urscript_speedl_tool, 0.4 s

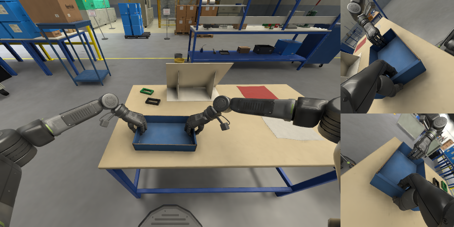R 122 504 359, 0 100 -1, -100 0 2, 4, tips 15 39 123, 21 58 125, 4 58 124, -13 58 121, -29 58 110. L -166 503 368, 0 100 -1, -100 0 4, 4, tips 17 -35 124, 22 -53 125, 4 -54 125, -12 -54 121, -26 -53 109. Base. Head 0 39. Camera 531, 0 70 72, 100 0 0

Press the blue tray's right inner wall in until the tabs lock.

speedl(in_tool([-0.108, -0.074, 0.000, -0.01, -0.01, -0.05]), a=5) # right
rq_move(255) # right
set_thumb([0.000, 0.000, 0.000]) # right
set_index([0.000, 0.000, 0.000]) # right
set_middle([0.000, 0.000, 0.000]) # right
set_ring([0.000, 0.000, 0.000]) # right
set_little([0.000, 0.000, 0.000]) # right
speedl(in_tool([-0.098, -0.073, -0.002, 0.00, -0.01, -0.06]), a=5) # left
rq_move(255) # left
set_thumb([0.000, 0.000, 0.000]) # left
set_index([0.000, 0.000, 0.000]) # left
set_middle([0.000, 0.000, 0.000]) # left
set_ring([0.000, 0.000, 0.000]) # left
set_little([0.000, 0.000, 0.000]) # left
set_base([0.000, 0.000, 0.000])
set_head([0.00, 0.00])
